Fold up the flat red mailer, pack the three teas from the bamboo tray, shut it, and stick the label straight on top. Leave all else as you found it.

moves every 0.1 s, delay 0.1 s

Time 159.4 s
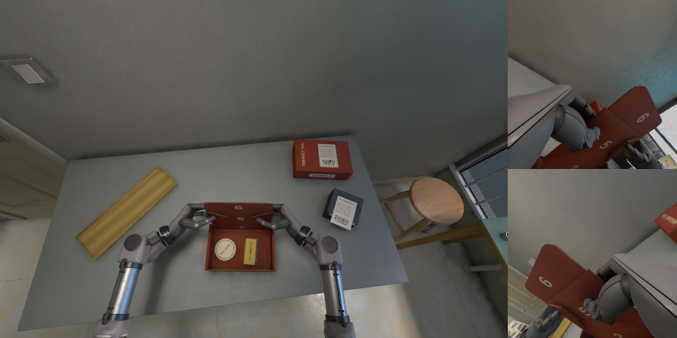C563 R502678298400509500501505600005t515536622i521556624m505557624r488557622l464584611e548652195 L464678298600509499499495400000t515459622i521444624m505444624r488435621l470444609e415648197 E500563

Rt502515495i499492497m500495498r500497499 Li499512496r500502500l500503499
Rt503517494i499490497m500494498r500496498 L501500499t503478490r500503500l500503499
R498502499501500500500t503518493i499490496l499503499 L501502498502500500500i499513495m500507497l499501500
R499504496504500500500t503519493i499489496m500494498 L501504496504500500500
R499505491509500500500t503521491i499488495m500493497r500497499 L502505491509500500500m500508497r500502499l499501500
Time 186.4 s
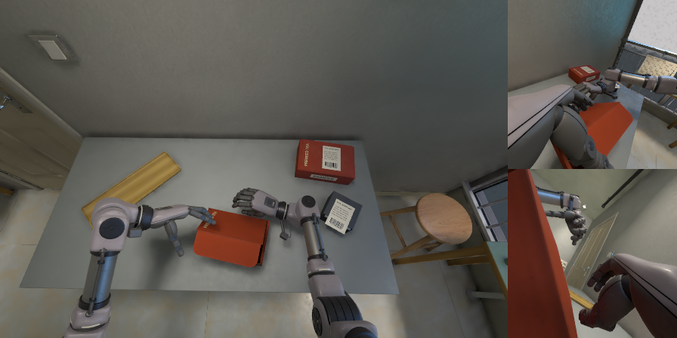C562 R486698313421560512445421528040t515519624i523574625m505574625r487575622l466575610e546651233 L457664282551569448436489424096t515512623i526394624m505394625r484394622l460399604e409648210 E500563

R497500507500504500500 L494500511500503500500 B494483516
R498500507500503500500 L495500512500503500500 B494484516
R497500507500503500500 L494500512500503501500 B494484515
R496500508500503500500 L494500511500503501500 B494484515
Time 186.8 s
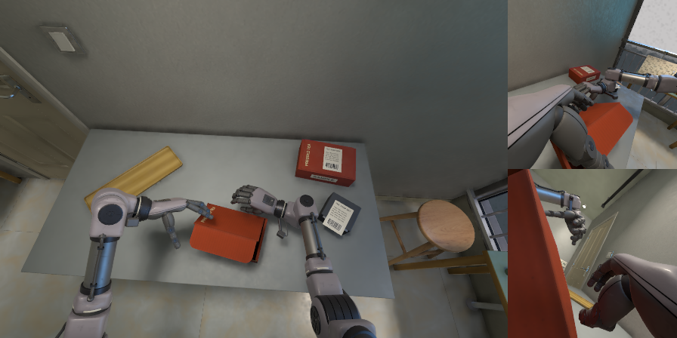C563 R486696313421560515446421530040t515519624i523574625m505574625r487575622l466575610e548648231 L456662283549569447434489426096t515512623i526394624m505394625r484394622l460399604e413646213 E500563

R498500507500503500500 L496500510500503500500 B494485515
R498500507501503500500 L496500510500503500500 B495486515
R497500507500503500500 L495500511500503500500 B495486514
R498499507500503500500 L495500510500503500500 B495486513
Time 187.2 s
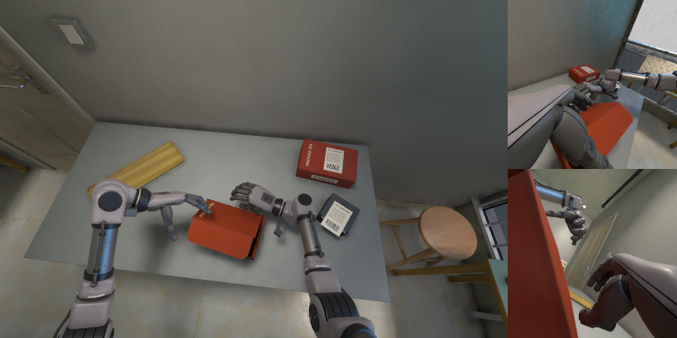C562 R481695320422559519448421532040t515519624i523574625m505574625r487575622l466575610e542647237 L450661292546569444431489429096t515512623i526394624m505394625r484394622l460399604e410644224 E500563

R500500505500503500500 L497500509501503500500 B495487512
R498500504 L496500508 B495488512
R498500505500502500500 L496500508500502500500 B496489511
R498500506500502500500 L497500508500502500500 B496490510
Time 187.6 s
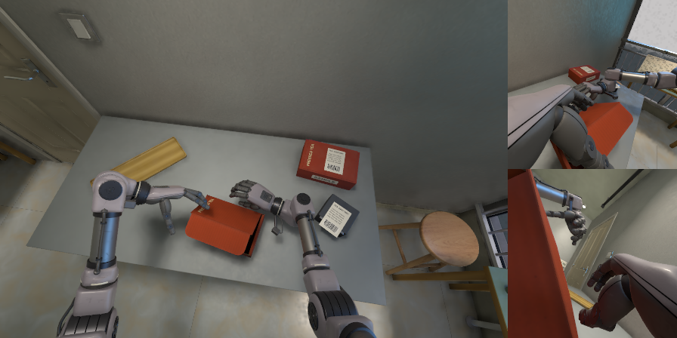C564 R485698317423559522449421535040t515519624i523574625m505574625r487575622l466575610e546649232 L452664291544569443428490432096t515512623i526394624m505394625r484394622l460399604e414646223 E500563

R500500505500502500500 L498499507500502500500 B497491509
R499500504500502500500 L498500506500502500500 B497492508
R499500503 L498500505 B497493507
R499500503500501500500 L498500504500501500500 B498494506
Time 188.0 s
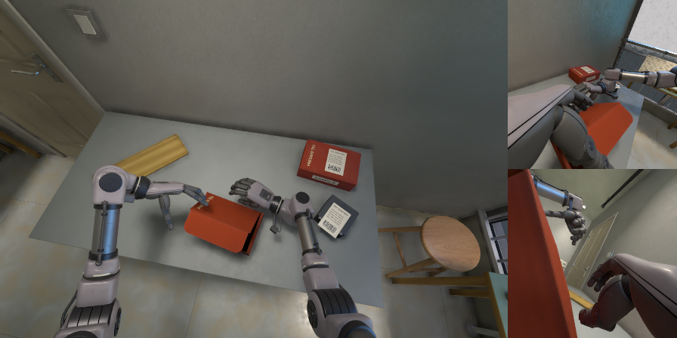C563 R484697323424559525451421537040t515519624i523574625m505574625r487575622l466575610e543648235 L450663297542569441425490435096t515512623i526394624m505394625r484394622l460399604e413644232 E500563

L499500503500501501500 B498495505
R500500502500501500500 L499500503 B499496503
hold
hold
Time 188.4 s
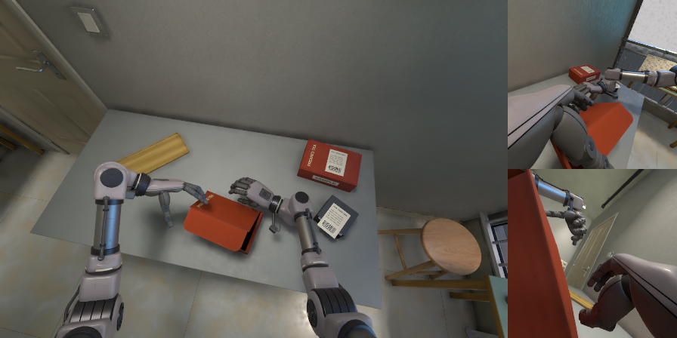C563 R483697318424560526451421537040t515519624i523574625m505574625r487575622l466575610e542647231 L449663293541570441425489435096t515512623i526394624m505394625r484394622l460399604e413644228 E500563

L499500501
R499500500
hold
hold
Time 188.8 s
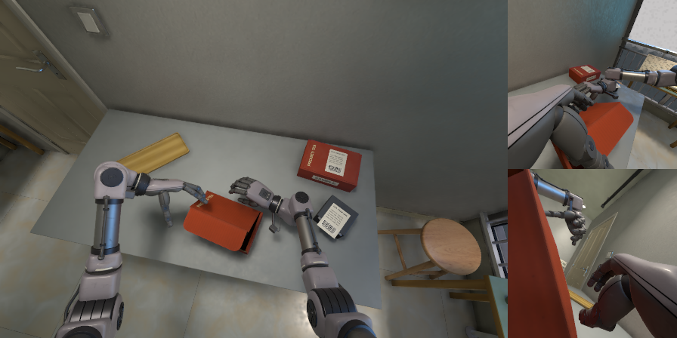C563 R482696318424559526451421537040t515519624i523574625m505574625r487575622l466575610e542647231 L448663293541570441425489435096t515512623i526394624m505394625r484394622l460399604e413644228 E500563

hold
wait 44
L495500495503499501500
L489501489507497502500
L481503481511495504500
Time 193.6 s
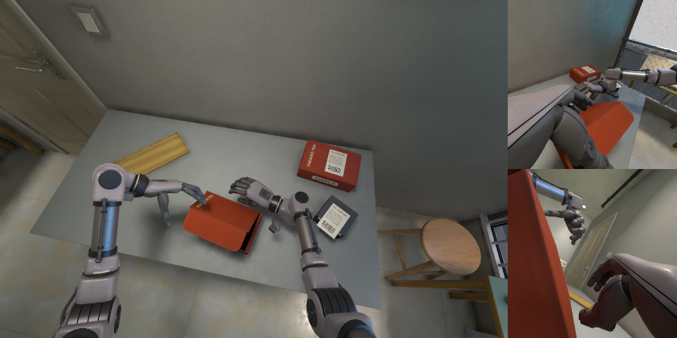C563 R482696318424559526451421537040t515519624i523574625m505574625r487575622l466575610e542647231 L445663291541574447427492432096t515512623i526394624m505394625r484394622l460399604e409643223 E500563

L476504475515494505500
L476506470517493506500
L478508468518493506500
L481511468518493505500
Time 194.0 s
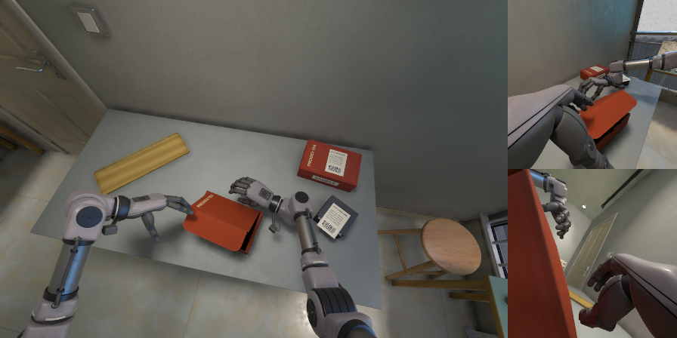C563 R482696318424559526451421537040t515519624i523574625m505574625r487575622l466575610e542647231 L437666281538587468433502426096t515512623i526394624m505393625r484394622l460399604e387633200 E500563

L483513469517494505500
L488512475513495504500
L493508484509496502500
L497504492505498501500
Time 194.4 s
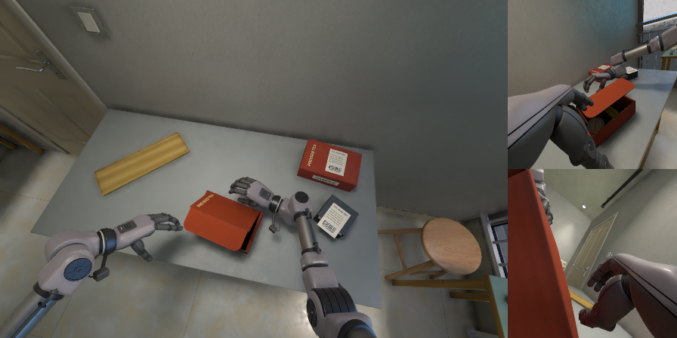C563 R482696319424559526451421537040t515519624i523574625m505574625r487575622l466575610e542647231 L431671271534593489438513422096t515512623i526394624m505393625r484394622l460399604e371612184 E500563

hold
hold
hold
hold
hold
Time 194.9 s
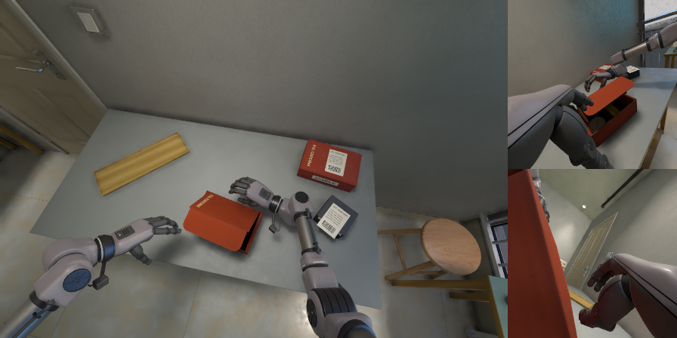C563 R482696318424559526451421537040t515519624i523574625m505574625r487575622l466575610e542647231 L431671270534594490438514422096t515512623i526394624m505393625r484394622l460399604e370610184 E500563

hold
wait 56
R500501499 L501508496504500500500
R499501499 L503518491510500499500
R499502497 L506529485515501498500
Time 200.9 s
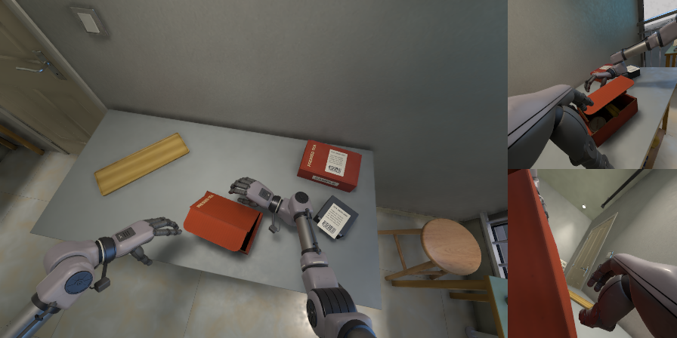C563 R482697318424559526451421537040t515519624i523574625m505574625r487575622l466575610e542647231 L431674269534594496438519424096t515512623i526394624m505393625r484394622l460399604e372612180 E500563

R498503497 L507537482519501497500
R498503498 L509540484520500497500
R498503498 L510540487520500498500
R499503499 L514539493519500498500
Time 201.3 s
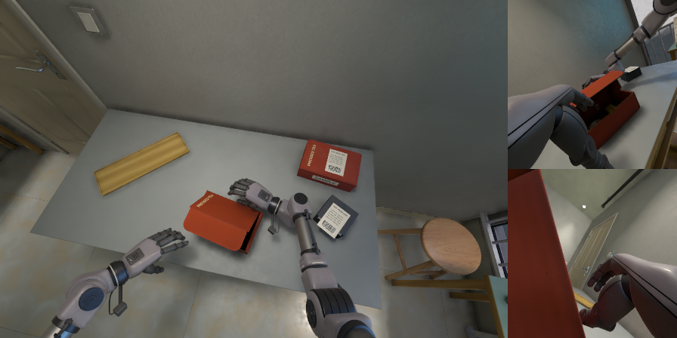C563 R481698317424559526451421537039t515520624i523574625m505574625r487575622l466575610e542647231 L435690263538590522439542433096t515512623i526394624m505393625r484394622l460399604e384622167 E500563

R500504499 L516537497518500497500
R499503499 L518532503517500497500
R499503499t500496500 L517526508514500497500
Rt500495501 L517519514509500496500
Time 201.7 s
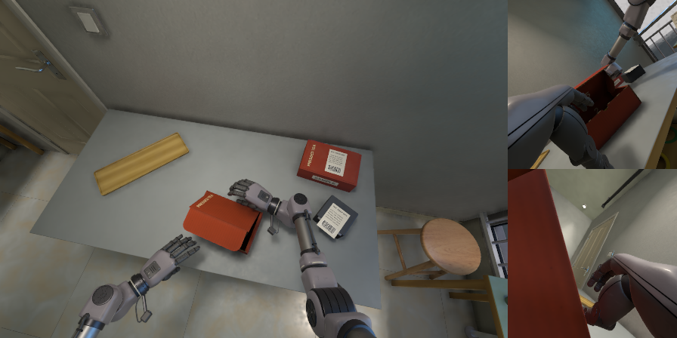C563 R481699317424560526451421537036t515523624i523574625m505574625r487575622l466575610e542647231 L443704265542580543443560444096t515512623i526394624m505393625r484394622l460399604e399634167 E500563

R499502499t500494501 L516512519505500496500
Rt500493501 L516508521504500497500
Rt500493501 L515507520503499500500
Rt499492501 L513505518503498503500
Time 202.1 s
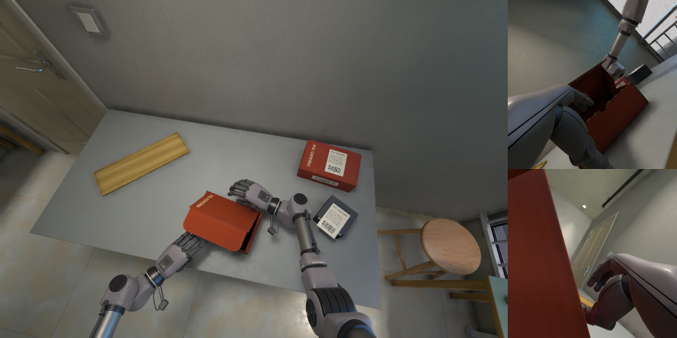C563 R481699317424560526451421537036t516523624i523574625m505574625r487575622l466575610e542647231 L450708274545575549446566448096t515512623i526394624m505393625r484394622l460399604e410642173 E500563

Rt499491501 L511503516503496505500
L510503513502496507500
Rt499490501 L509503510501496509500
L506504506501497511500
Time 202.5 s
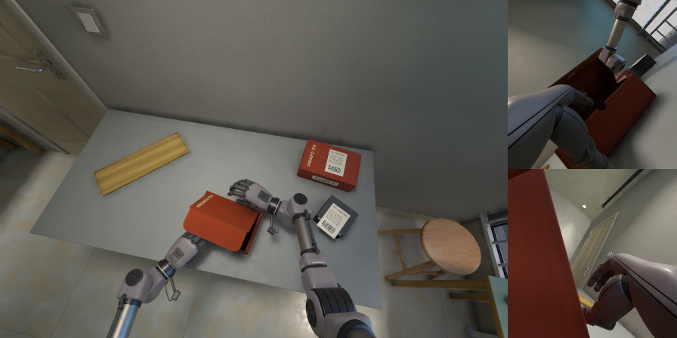C563 R481698317424560526451421537037t515522624i523574625m505574625r487575622l466575610e542647231 L454710280535577553442562448096t515512623i526394624m505393625r484394622l460399604e419646174 E500563

R499503498t499489501 L504505502500497512500
L502505500499498513500
Rt499489501 L501505501498498513500
Rt499488501 L498505504497499512500
